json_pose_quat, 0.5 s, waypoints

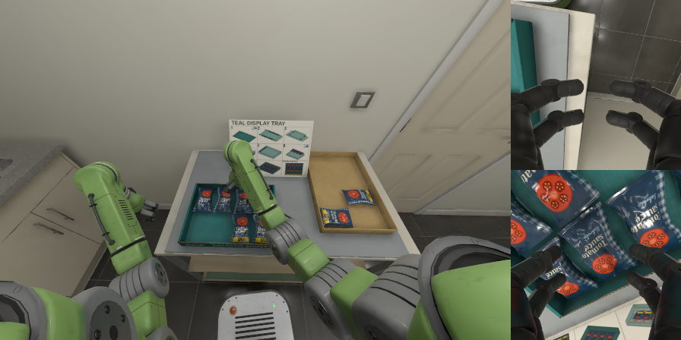R 522 16 114, 0 0 -100, 63 78 0, 73, tips 19 -45 146, 18 45 147, -18 44 146, -18 -45 146. L 436 397 133, 0 0 -100, 0 100 0, 24, tips 19 20 131, 18 -20 131, -18 -20 131, -18 19 130. Base. Camera 111 -1 755, 64 -6 -76, -9 -100 0
{"right": {"position": [0.522, 0.016, 0.114], "rotation": [0.001, -0.333, -0.943, 0.001], "gripper": 0.073, "thumb": [0.019, -0.045, 0.146], "index": [0.018, 0.045, 0.147], "middle": [-0.018, 0.044, 0.146], "ring": [-0.018, -0.045, 0.146]}, "left": {"position": [0.436, 0.397, 0.133], "rotation": [0.001, 0.001, -1.000, 0.001], "gripper": 0.024, "thumb": [0.019, 0.020, 0.131], "index": [0.018, -0.020, 0.131], "middle": [-0.018, -0.020, 0.131], "ring": [-0.018, 0.019, 0.130]}, "base": [0.000, 0.000, 0.000]}

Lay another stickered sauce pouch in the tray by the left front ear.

{"right": {"position": [0.521, 0.015, 0.114], "rotation": [-0.001, -0.337, -0.941, 0.003], "gripper": 0.074, "ring": [-0.018, -0.046, 0.146]}, "left": {"position": [0.435, 0.395, 0.134], "rotation": [0.000, 0.001, -1.000, 0.000], "gripper": 0.023, "middle": [-0.018, -0.019, 0.130], "ring": [-0.018, 0.020, 0.131]}, "base": [0.028, 0.054, -0.133]}
